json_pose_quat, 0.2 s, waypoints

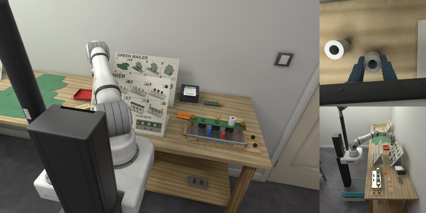R 736 379 36, 21 -1 -98, 0 -100 0, 31. Base. Camera -433 -248 734, 81 15 -57, 20 -98 3
{"arm": {"position": [0.736, 0.379, 0.036], "rotation": [0.002, 0.994, -0.002, 0.105], "gripper": 0.031}, "base": [0.000, 0.000, 0.000]}

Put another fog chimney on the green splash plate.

{"arm": {"position": [0.735, 0.378, 0.053], "gripper": 0.000}}
